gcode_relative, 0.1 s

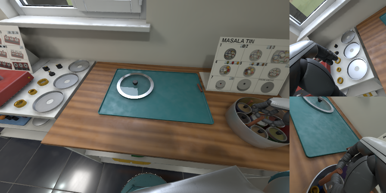R 270 -492 121, 1 16 -99, 94 33 7, 1, tips 17 35 106, 18 57 108, 7 45 64. L 387 415 398, 0 0 -100, -100 0 0, 96, tips 15 12 123, 21 -106 124, 4 -106 125. Base. Head -11 50. Camera 169 -16 494, 62 -13 -77, -20 -98 0

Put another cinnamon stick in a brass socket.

T1 G91 G1 X0.3 Y0.5 Z-0.9 A0.0 B0.0 C0.0 S0.4
